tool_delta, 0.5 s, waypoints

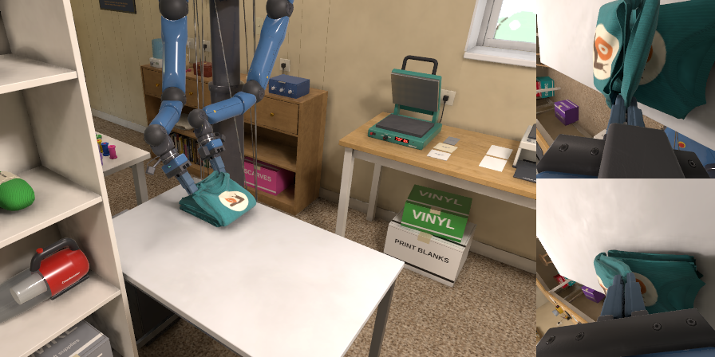R -254 713 1246, 54 80 -25, -65 59 48, 7. L -163 712 1369, 41 80 -44, -65 59 48, 7. Base. Camera 823, 1 47 88, 100 -2 0

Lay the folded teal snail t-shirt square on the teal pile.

R501526508499501500501 L499526509499499500499 B500500500
